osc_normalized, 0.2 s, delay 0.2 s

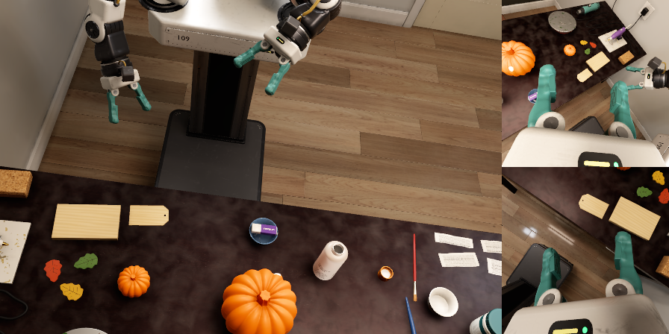R 388 -200 215, 53 35 -77, 71 -68 18, 72. L 422 60 430, 63 -57 -52, -66 -75 2, 72. Camera 1098 3 1126, -55 8 -83, -7 99 14

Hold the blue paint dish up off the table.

[0.068, 0.092, 0.002, 0.001, 0.025, 0.074, -1.00, 0.080, 0.161, -0.161, 0.090, -0.014, -0.102, -1.00]
